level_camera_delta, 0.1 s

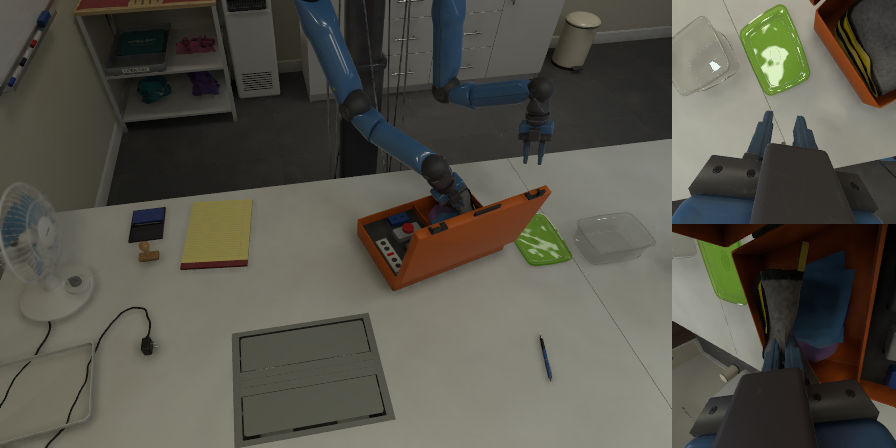R 383 1050 1045, 49 85 21, -78 53 -34, 9. L 624 961 1155, 11 95 -29, -89 22 39, 31. Base. Camera 1182, 0 74 67, 100 0 0

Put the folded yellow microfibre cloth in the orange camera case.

R496505498501500498495 L500500500 B500500500
